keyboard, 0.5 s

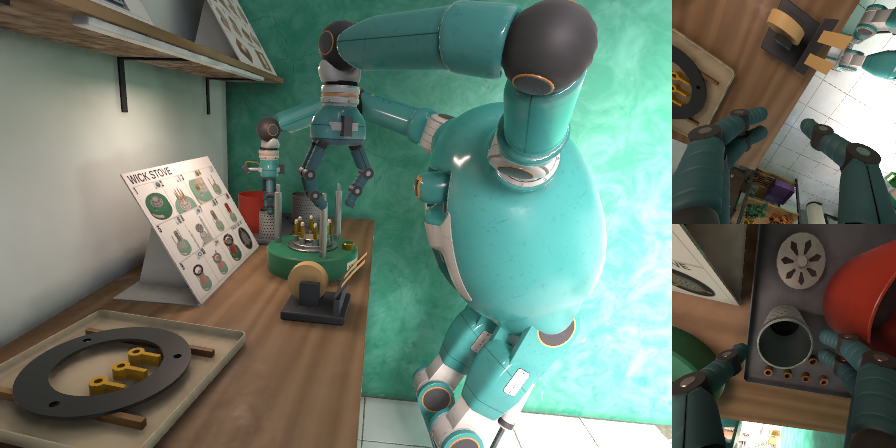R -196 277 1308, 1 100 0, -17 0 99, 75, tips 0 -47 145, 12 45 147, -12 46 147. L 3 129 694, -1 100 0, 94 1 33, 35, tips 0 27 145, 12 -25 146, -12 -25 147. Base. Camera 386, 1 24 97, 100 -4 0

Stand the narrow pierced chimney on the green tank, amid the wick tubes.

R> f14 x9 thumb 0 5 0 index 0 -4 0 middle 0 -5 0
